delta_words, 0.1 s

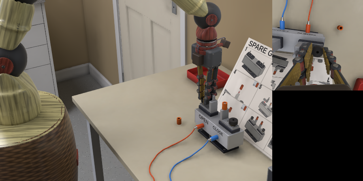R 189 739 1315, 0 100 0, -60 -1 80, 25. Base. Camera 871, -3 47 88, 100 5 0

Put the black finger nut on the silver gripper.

R up 1 near 1 ccw 1 open 15 B500500500
